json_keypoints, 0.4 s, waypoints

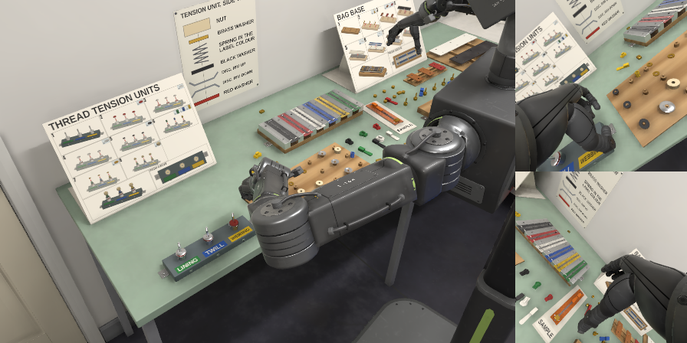R 441 -358 291, 0 0 -100, 100 0 0, 81, tips 13 -10 103, 18 89 104, 3 90 105, -11 90 102, -24 88 86. L 457 270 88, -3 -12 -99, -98 19 0, 19, tips 14 -17 91, 14 -62 92, 6 -36 62, -8 -34 55, -18 -33 50. Base. Camera -157 873 933, 54 -53 -65, -72 -69 -4
{"right": {"points": [441.8, -358.4, 411.1, 391.2, -358.2, 291.2, 491.8, -358.2, 291.0], "thumb": [12.5, -10.4, 103.3], "index": [17.7, 89.0, 104.3], "middle": [3.3, 89.6, 105.3], "ring": [-10.5, 89.9, 102.2], "little": [-23.7, 87.8, 85.8]}, "left": {"points": [459.8, 285.1, 207.1, 437.3, 274.0, 88.1, 476.1, 266.6, 88.0], "thumb": [13.9, -17.2, 90.7], "index": [14.0, -62.1, 91.8], "middle": [5.6, -36.4, 61.8], "ring": [-8.2, -34.0, 55.0], "little": [-18.2, -32.5, 49.9]}, "base": [0.0, 0.0, 0.000]}

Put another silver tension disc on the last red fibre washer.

{"right": {"points": [442.0, -358.8, 410.9, 391.4, -358.5, 291.1, 492.0, -358.5, 290.8]}, "left": {"points": [429.8, 185.8, 161.1, 406.6, 175.8, 42.1, 444.8, 165.8, 42.1], "thumb": [14.0, -17.1, 90.7], "index": [14.0, -62.1, 91.7], "middle": [5.6, -36.4, 61.9], "little": [-17.9, -32.8, 49.1]}, "base": [0.1, 0.0, 0.000]}
